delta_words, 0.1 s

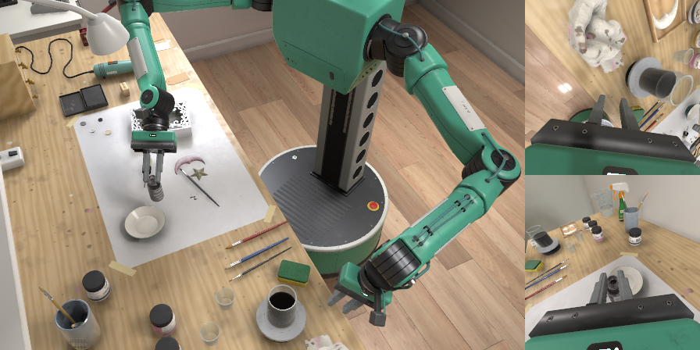R -283 979 861, -2 48 -88, -100 0 2, 19. L 173 1026 531, -40 91 6, -87 -40 28, 28. Camera 1915, 0 75 66, 100 0 0

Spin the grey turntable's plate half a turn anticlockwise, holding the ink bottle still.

R away 1 close 2 L left 22 down 12 near 31 tipaway 5 ccw 4 tipright 3 close 1
